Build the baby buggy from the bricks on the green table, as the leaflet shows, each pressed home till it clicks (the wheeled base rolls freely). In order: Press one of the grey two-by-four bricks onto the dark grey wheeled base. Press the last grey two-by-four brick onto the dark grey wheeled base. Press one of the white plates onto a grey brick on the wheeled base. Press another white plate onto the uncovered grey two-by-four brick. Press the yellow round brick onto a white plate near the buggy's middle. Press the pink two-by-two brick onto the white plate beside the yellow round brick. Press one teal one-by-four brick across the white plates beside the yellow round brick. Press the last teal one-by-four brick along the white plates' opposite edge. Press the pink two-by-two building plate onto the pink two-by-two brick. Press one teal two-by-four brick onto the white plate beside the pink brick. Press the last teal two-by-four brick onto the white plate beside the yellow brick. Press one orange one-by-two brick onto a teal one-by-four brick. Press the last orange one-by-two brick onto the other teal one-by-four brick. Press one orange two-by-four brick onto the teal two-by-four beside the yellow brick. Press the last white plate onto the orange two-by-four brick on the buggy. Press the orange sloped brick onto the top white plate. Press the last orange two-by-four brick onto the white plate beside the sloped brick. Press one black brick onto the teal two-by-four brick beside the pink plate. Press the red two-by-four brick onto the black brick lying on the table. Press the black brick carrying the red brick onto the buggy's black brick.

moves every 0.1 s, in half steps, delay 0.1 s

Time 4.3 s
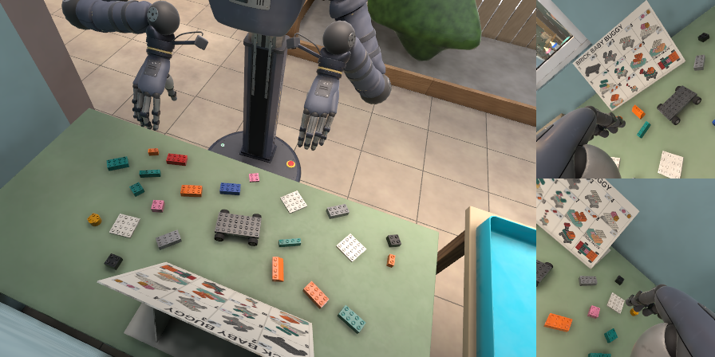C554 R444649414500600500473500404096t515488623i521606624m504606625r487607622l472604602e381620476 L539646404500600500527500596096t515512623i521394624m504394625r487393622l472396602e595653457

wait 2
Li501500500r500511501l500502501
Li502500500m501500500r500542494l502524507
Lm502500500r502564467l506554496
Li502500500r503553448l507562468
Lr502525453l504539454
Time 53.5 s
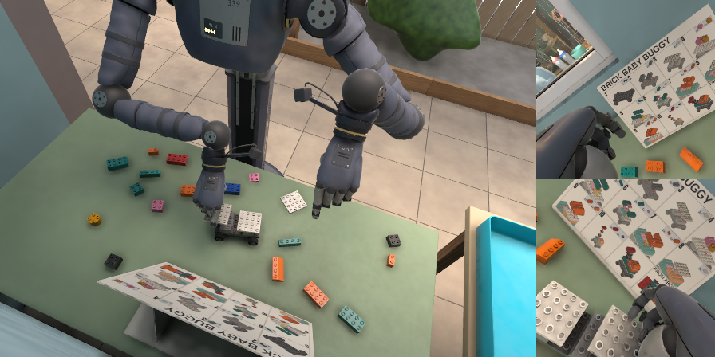C554 R482695365500600500490500400036t516512612i516581612m506545563r490543556l478541551e410650420 L539634343500600500527500596048t515496624i515410625m506456574r490460566l479461559e598634403

hold
hold
hold
R504510499501494492500
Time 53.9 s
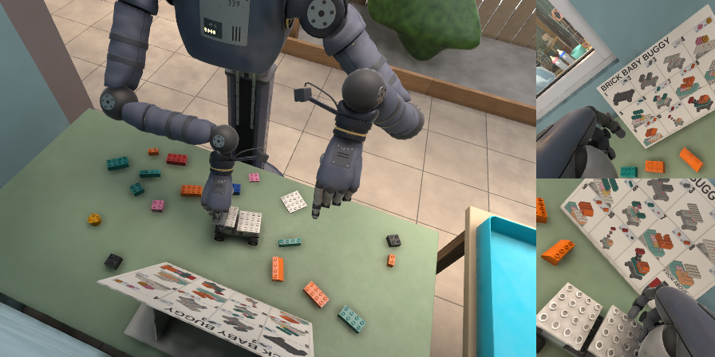C554 R487698365500600500491500400036t516512612i516581612m506545563r490543556l478541551e413650420 L539634343500600500528500596048t515496624i515410625m506456574r490460566l479461559e598634403

R506520497502488488500
R504518497502492489500
R502510500
R500508500
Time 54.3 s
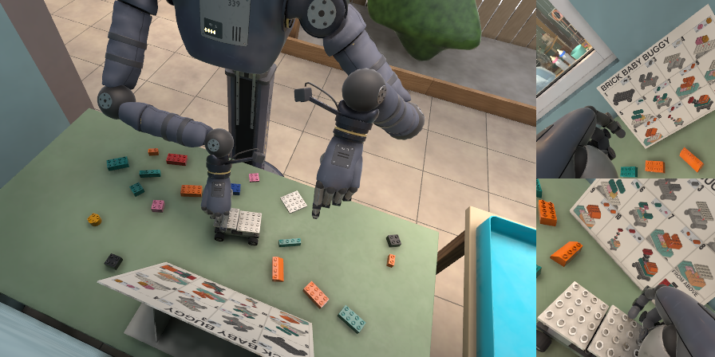C554 R488701365506600501496501400036t516512612i516581612m506545563r490543556l478541551e411651422 L539634343500600500528500596048t515496624i515410625m506456574r490460566l479461559e598634403

R500510500
R500508500
hold
hold
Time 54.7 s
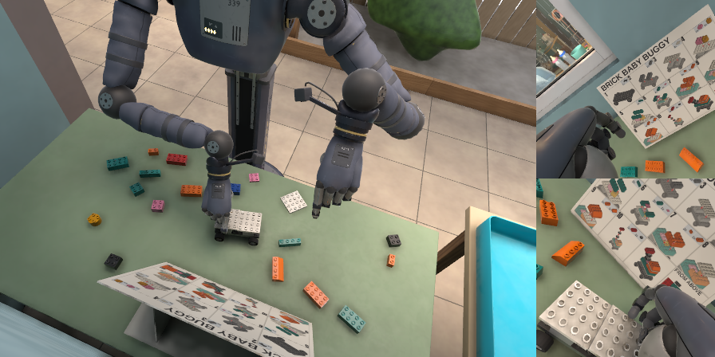C554 R488702365507600501496501400036t516512612i516581612m506545563r490543556l478541551e411651422 L539634343500600500527500596048t515496624i515410625m506456574r490460566l479461559e598634403

hold
hold
hold
hold
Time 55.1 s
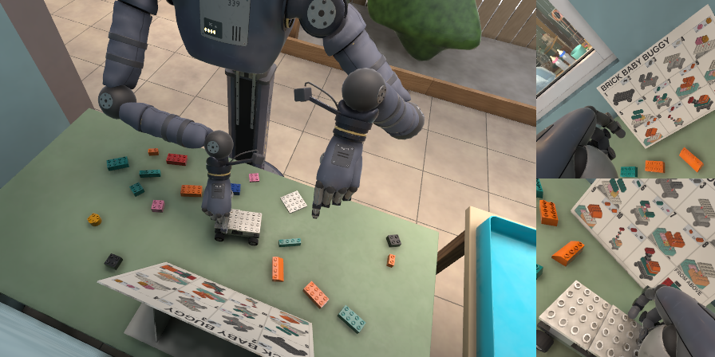C554 R488702365507600501496501400036t516512612i516581612m506545563r490543556l478541551e411651422 L539634343500600500528500596048t515496624i515410625m506456574r490460566l479461559e598634403

hold
R498510500
R498514500
R496518501500500502500
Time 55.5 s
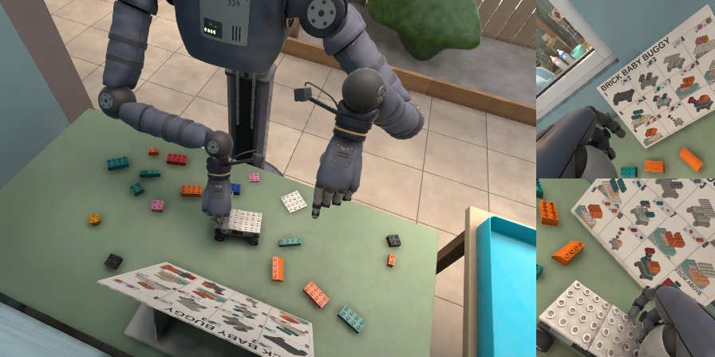C554 R488702365507600501496501400036t516512612i516581612m506545563r490543556l478541551e411651422 L539633343500600500528500596048t515496624i515410625m506456574r490460566l479461559e598634403

R496522501
R496526501
R496528501
R496530501
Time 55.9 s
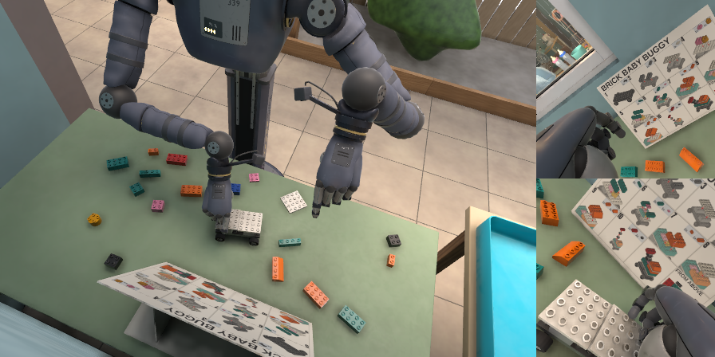C554 R489703365507600500496500400037t516511611i516580612m506545563r490543556l478541551e412652423 L539633343500600500527500596048t515496624i515410625m506456574r490460566l479461559e598634404

R494534501502500502500
R492538501
R490540502
R490540502t499514499i501488498
